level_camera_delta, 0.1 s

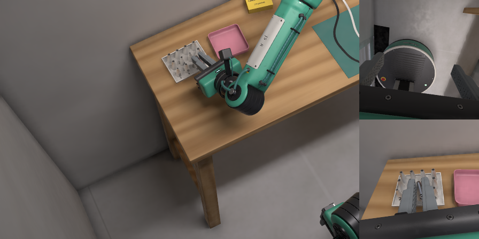R -78 1330 801, -53 37 76, 82 0 57, 10. L 213 1257 290, 0 100 0, -43 0 90, 110. Camera 2186, -9 90 43, 100 10 0

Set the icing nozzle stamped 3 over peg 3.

R489508514506500503498 L500500500500500500500
